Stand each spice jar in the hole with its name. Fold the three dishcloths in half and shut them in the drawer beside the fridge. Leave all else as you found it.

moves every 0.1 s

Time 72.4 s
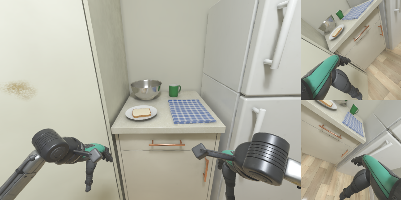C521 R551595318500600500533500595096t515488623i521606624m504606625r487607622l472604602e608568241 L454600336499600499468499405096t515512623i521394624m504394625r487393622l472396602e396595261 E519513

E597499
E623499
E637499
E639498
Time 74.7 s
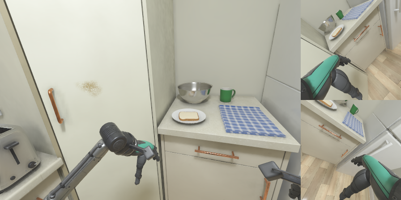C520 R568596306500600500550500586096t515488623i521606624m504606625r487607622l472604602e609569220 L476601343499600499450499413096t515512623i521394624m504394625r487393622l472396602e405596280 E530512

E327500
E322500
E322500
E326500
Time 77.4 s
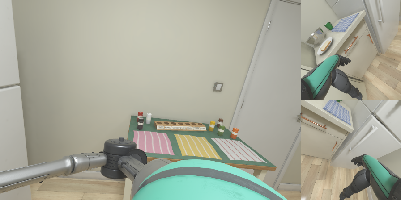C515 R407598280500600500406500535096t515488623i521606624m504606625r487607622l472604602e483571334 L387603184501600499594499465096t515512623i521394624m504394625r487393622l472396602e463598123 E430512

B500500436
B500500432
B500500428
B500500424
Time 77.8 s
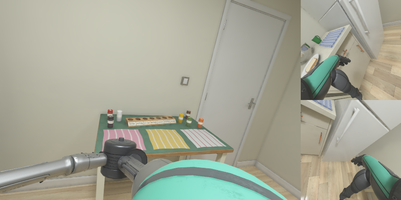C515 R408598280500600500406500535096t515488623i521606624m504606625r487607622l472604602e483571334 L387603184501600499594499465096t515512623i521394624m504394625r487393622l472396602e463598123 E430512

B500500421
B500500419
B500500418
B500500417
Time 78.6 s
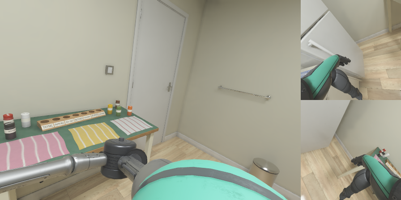C515 R407598280500600499406500535096t515488623i521606624m504606625r487607622l472604602e483571334 L387603184501600499594499465096t515512623i521394624m504394625r487393622l472396602e463598123 E430512

B500500425
B500500429
B500500434
B500500439
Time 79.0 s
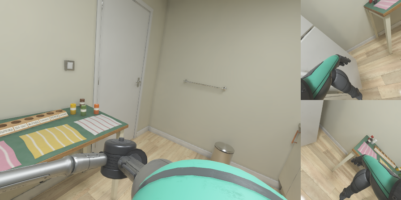C515 R407598280500600499406500535096t515488623i521606624m504606625r487607622l472604602e483571334 L387603184501600499594499465096t515512623i521394624m504394625r487393622l472396602e463598123 E430512

B500500444
B500500450
B500500457
B500500464
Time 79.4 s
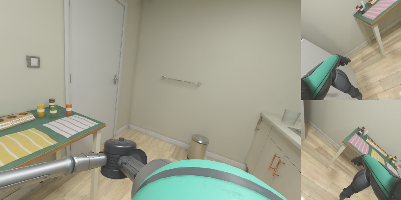C515 R407598280500600499406500535096t515488623i521606624m504606625r487607622l472604602e484571334 L387603183501600499594499465096t515512623i521394624m504394625r487393622l472396602e462598123 E430512

B500500471
B500500479
B500500486
hold
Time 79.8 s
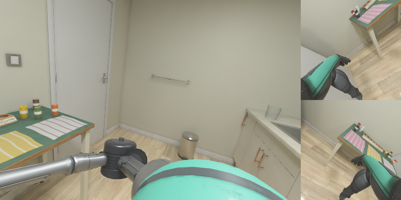C515 R407598280500600499406500535096t515488623i521606624m504606625r487607622l472604602e486571335 L387603183501600499594499465096t515512623i521394624m504394625r487393622l472396602e461598124 E430512

hold
hold
hold
R500497500 L500497500
R501491500e502484502 L500491500e500492499
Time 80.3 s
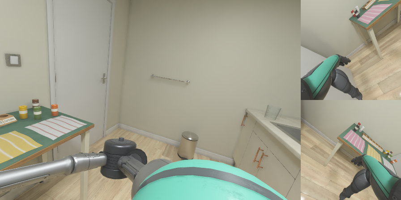C515 R408598280500600500406500535096t515488623i521606624m504606625r487607622l472604602e486571335 L387603184501600499594499465096t515512623i521394624m504394625r487393622l472396602e460598124 E430512

R501483500500500501500e504470502 L501483500e502482498
R501475500e505464501 L501476500500500501500e502475498
R502473500e504464500 L501473499e500474498
R501475500e503467499 L500474499e500475499
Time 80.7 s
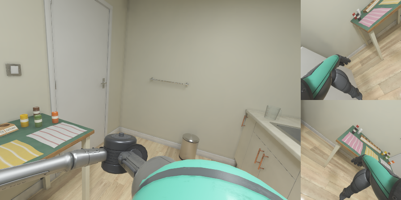C514 R404596281499600500406499535096t515488623i521606624m504606625r487607622l472604602e483565337 L383602185500600499594500465096t515512623i521394624m504394625r487393622l472396602e456597125 E430512

R499478500e504471498 L500478500e501476499
R499481500e504473498 L500480501e502477499
R500481500e504473498 L500481500e502477499
R500480501e504473498 L500480500e501477499
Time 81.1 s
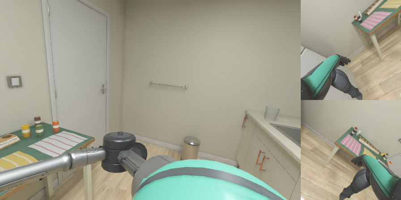C514 R399597283499600500406499535096t515488623i521606624m504606625r487607622l472604602e480563338 L379602186500600499594500466096t515512623i521394624m504394625r487393622l472396602e453597126 E430512

R500482501e503474498 L500482500e502477499
R500487500500500499500e504476498 L500487500e504479499
Re502484499 L500495500500500499500e504486499
hold
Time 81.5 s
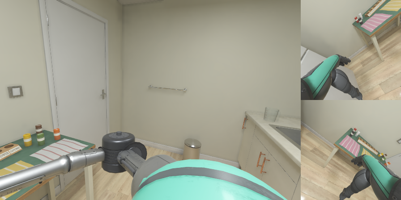C513 R396600284500600500406500535096t515488623i521606624m504606625r487607622l472604602e478562338 L376606187501600499594499466096t515512623i521394624m504394625r487393622l472396602e451597127 E430512

hold
hold
hold
hold
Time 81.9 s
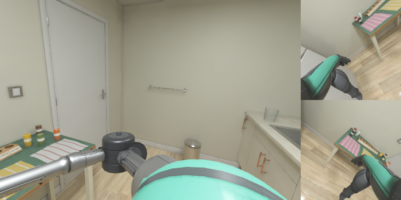C513 R396601284500600500406500535096t515488623i521606624m504606625r487607622l472604602e479562338 L376606187501600499594499466096t515512623i521394624m504394625r487393622l472396602e451597127 E430512

B502498500
L500499500 B505495499
B509490499
B514485500
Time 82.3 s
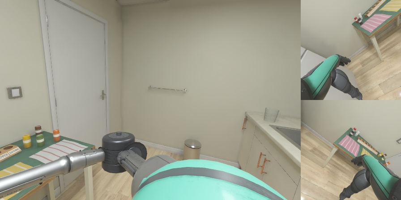C513 R396600284500600500406500535096t515488623i521606624m504606625r487607622l472604602e478562339 L376606188501600500594499466096t515512623i521394624m504394625r487393622l472396602e451597128 E430512

B518481500
B522477499
B526473499
B529470500
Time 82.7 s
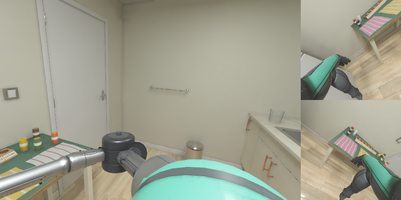C513 R396600284500600500406500535096t515488623i521606624m504606625r487607622l472604602e478562339 L376606187501600500594499466096t515512623i521394624m504394625r487393622l472396602e451597127 E430512

B532467500
B536464499
B538461499
B539458499
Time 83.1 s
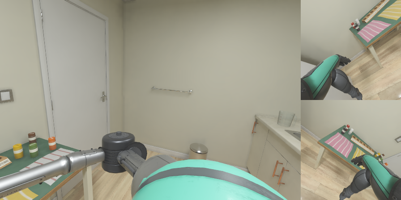C513 R396600284500600500406500535096t515488623i521606624m504606625r487607622l472604602e479562338 L376606187501600500594499466096t515512623i521394624m504394625r487393622l472396602e451597127 E430512

B541457499
B543456499
B543455499
B543455499
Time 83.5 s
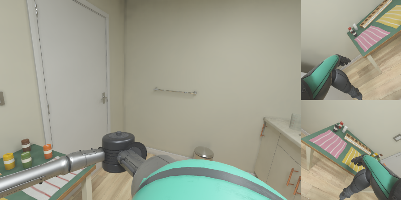C513 R396600284500600500406500535096t515488623i521606624m504606625r487607622l472604602e479562338 L376606187501600499594499466096t515512623i521394624m504394625r487393622l472396602e451597127 E430512

B543456499
B543456500
B542457500
B540459499
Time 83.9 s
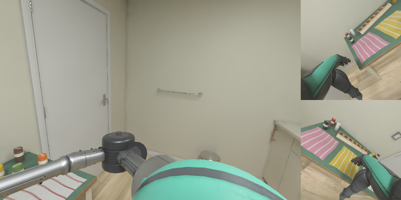C513 R396600284500600500406500535096t515488623i521606624m504606625r487607622l472604602e479562338 L376606187501600499594499466096t515512623i521394624m504394625r487393622l472396602e451597127 E430512

B537461499
B535463499
B533466499
B529469499
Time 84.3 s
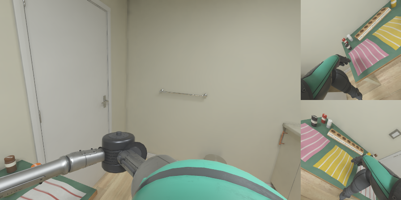C513 R396600284500600500406500535096t515488623i521606624m504606625r487607622l472604602e479562338 L376606187501600499594499466096t515512623i521394624m504394625r487393622l472396602e451597126 E430512

B526473500
R501499499 B522477500
B518481499
B514485499
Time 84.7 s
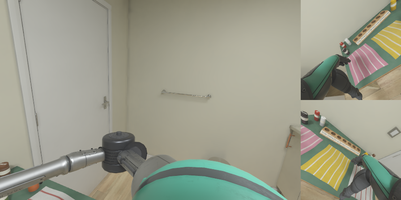C513 R396601284500600499406500535096t515488623i521606624m504606625r487607622l472604602e479562338 L376606187501600499594499466096t515512623i521394624m504394625r487393622l472396602e451597126 E430512

B510490500
B506495500
hold
hold
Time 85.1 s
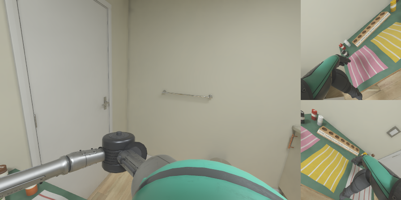C513 R396601284500600499406500535096t515488623i521606624m504606625r487607622l472604602e479562338 L376606187501600499594499466096t515512623i521394624m504394625r487393622l472396602e451597126 E430512

hold
hold
hold
hold
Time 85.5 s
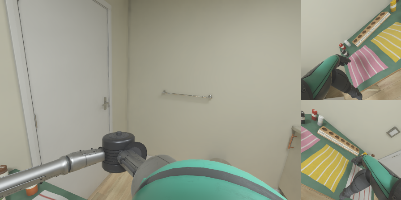C513 R396600284500600500406500535096t515488623i521606624m504606625r487607622l472604602e479562338 L376606187501600499594499466096t515512623i521394624m504394625r487393622l472396602e451597127 E430512

hold
hold
E506502
E525508
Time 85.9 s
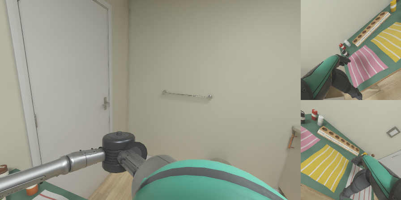C513 R396600284500600500406500535096t515488623i521606624m504606625r487607622l472604602e479562338 L376606188501600499594499465096t515512623i521394624m504394625r487393622l472396602e450597127 E430512

E554518
E588529
E617539
E638545
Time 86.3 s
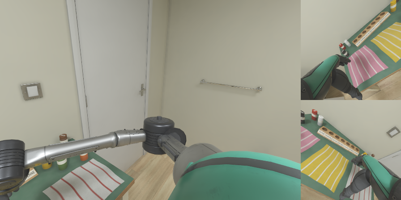C520 R420597313500600500422500562096t515488623i521606624m504606625r487607622l472604602e515559339 L370603228501600499578499438096t515512623i521394624m504394625r487393622l472396602e422594147 E448518

E648549
E647548
E633544
E609536
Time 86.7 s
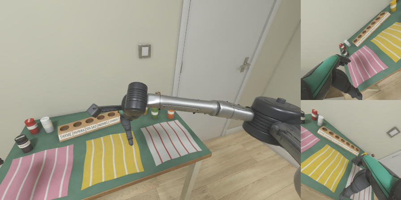C533 R486592344500600500474500596096t515488623i521606624m504606625r487607622l472604602e578553308 L396597304500600499527499404096t515512623i521394624m504394625r487393622l472396602e390588208 E485530

E577525
hold
hold
hold
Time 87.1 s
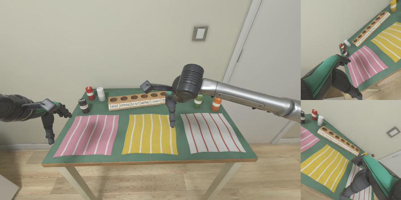C538 R517590343500600500499500600096t515488623i521606624m504606625r487607622l472604602e597551285 L420595328500600499501499400096t515512623i521394624m504394625r487393622l472396602e389586237 E500535

hold
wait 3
E500506
E500526
E500553
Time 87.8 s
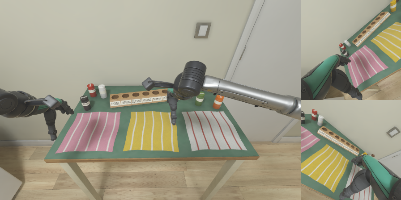C540 R518589343500600500500500600096t515488623i521606624m504606625r487607622l472604602e597550285 L420594329500600499500499400096t515512623i521394624m504394625r487393622l472396602e389585238 E500537

E500573
E500572
E500550
hold
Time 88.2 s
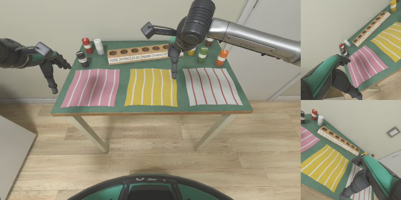C556 R518583347500600500500500600096t515488623i521606624m504606625r487607622l472604602e597544288 L420588332500600499500499400096t515512623i521394624m504394625r487393622l472396602e389579241 E500553

hold
hold
hold
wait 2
R500500500 L500500500
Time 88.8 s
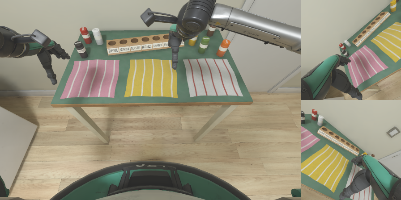C558 R518582347500600500500500600096t515488623i521606624m504606625r487607622l472604602e597544289 L420587333500600499500499400096t515512623i521394624m504394625r487393622l472396602e389579241 E500555

R500506500e500504501 L500505500e499504500
R500515500e501511503 L500514500e498512500
R500522500499500500500e502519504 L500523500e498520500
R500526501e502523504 L500526501499500500500e498523500
